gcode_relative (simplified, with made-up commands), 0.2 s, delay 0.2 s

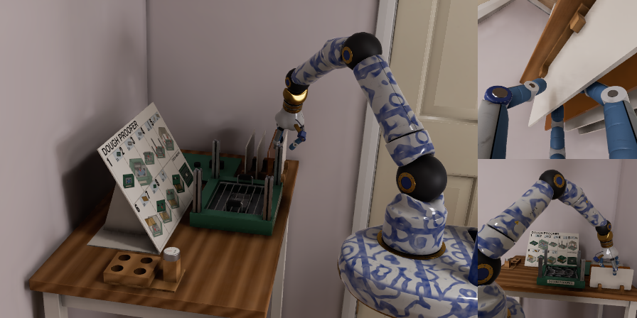R 371 -524 116, 10 -35 -93, 99 -5 13, 34, tips 0 -25 147, 22 13 147, -21 13 146. Base. Camera 399 1289 767, 6 -93 -36, -100 -8 4

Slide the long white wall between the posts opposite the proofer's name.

G91 G1 X0.0 Y0.0 Z0.0 A0.0 B0.0 C0.0 S13.5
M100 (thumb) 0.0 5.2 -2.5
M100 (index) -1.9 -0.5 -0.6
M100 (middle) 1.9 -0.6 -0.6
